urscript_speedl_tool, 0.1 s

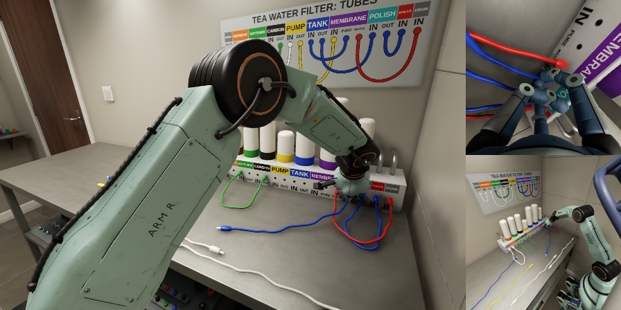R 334 384 613, 28 81 52, 39 -59 71, 15, tips 0 29 102, 9 -3 142, -8 -4 141. Base. Camera 430, -2 35 94, 100 6 0

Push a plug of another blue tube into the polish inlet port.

speedl(in_tool([0.000, 0.000, 0.000, 0.00, 0.00, 0.00]), a=5)
rq_move(211)
set_thumb([0.000, 0.000, 0.000])
set_index([0.050, 0.020, -0.020])
set_middle([-0.060, 0.020, -0.020])
set_base([0.000, 0.000, 0.00])
